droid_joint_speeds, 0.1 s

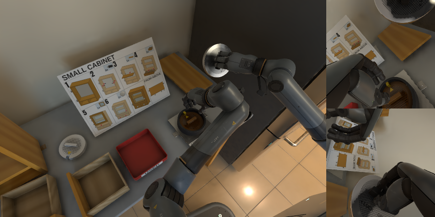R joints 8 36 -7 121 51 -38 -55, 637 -201 238, 84 3 -55, 24 87 42, 7, tips 16 35 123, 25 59 125, 6 58 125, -14 58 121. L joints 37 5 -51 98 -3 -103 70, 541 -57 132, -1 1 -100, -98 -21 1, 28, tips 17 -24 124, 26 -69 125, 6 -69 125, -15 -69 121. Torso joints 670. Base. Camera 194 233 745, 53 -21 -82, -38 -92 -1

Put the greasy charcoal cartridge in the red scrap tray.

[0.00, 0.00, 0.00, -0.01, 0.00, 0.00, 0.00, 1.00, 0.000, 0.000, 0.000, 0.000, 0.000, 0.000, 0.000, 0.000, 0.000, -0.001, -0.015, 0.005, 0.00, 0.11, -0.11, -0.02, 0.08, 0.10, 0.12, 0.71, 0.000, -0.011, 0.000, 0.000, 0.000, 0.000, 0.000, 0.000, 0.000, 0.000, 0.000, 0.000, 0.001, 0.000, 0.000, 0.00]
